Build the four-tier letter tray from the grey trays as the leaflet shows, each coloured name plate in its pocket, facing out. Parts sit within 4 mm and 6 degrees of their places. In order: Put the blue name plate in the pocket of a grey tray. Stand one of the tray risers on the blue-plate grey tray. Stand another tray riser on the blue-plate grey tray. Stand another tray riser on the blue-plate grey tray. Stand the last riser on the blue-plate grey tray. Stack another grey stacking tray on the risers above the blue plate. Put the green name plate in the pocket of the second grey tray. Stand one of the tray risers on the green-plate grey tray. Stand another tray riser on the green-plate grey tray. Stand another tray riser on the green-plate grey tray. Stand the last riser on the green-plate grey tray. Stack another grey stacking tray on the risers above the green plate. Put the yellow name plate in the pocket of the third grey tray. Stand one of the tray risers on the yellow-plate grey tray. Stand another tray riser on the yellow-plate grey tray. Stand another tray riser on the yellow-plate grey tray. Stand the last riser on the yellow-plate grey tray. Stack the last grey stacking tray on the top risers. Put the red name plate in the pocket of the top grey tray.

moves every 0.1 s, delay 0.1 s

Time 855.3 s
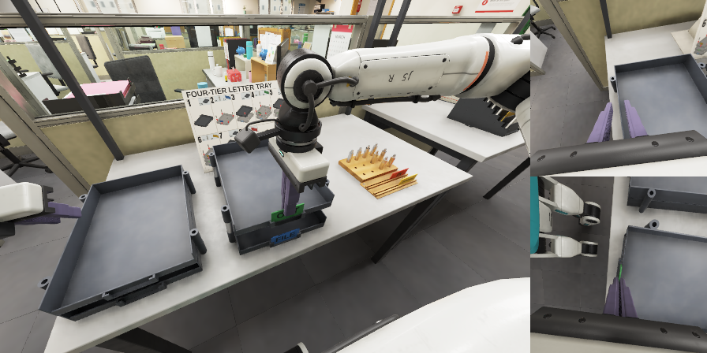C541 R514582314501600500466500594002e588511313 L388585313477581554592500539028e372519209 E479541

R501507500499500502500
R501505500499500501526
R500503500
hold
hold
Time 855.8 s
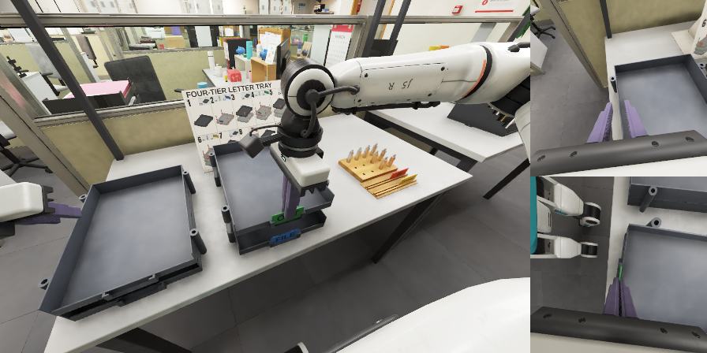C541 R514584314500600499466500594002e589513313 L388585313477581554592500539028e372519209 E479541

hold
hold
R500498500
R501491500
R502484501e502491496
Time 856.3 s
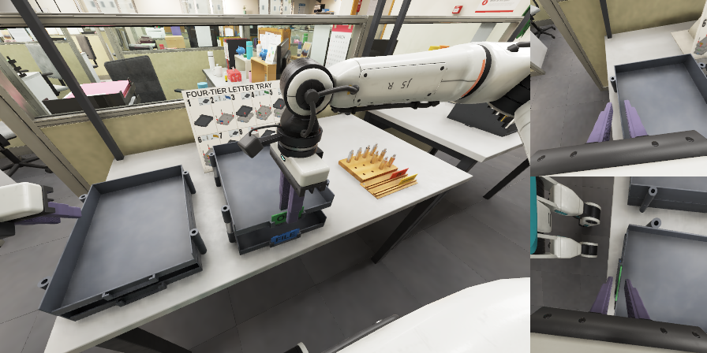C541 R514584314500600499466501594028e589513313 L388585313477581554592500539028e372519209 E479541

R509483506501504501500
R518486514501509502500
R533491525501514503500
R544494534502519504500
R550498537502522504500
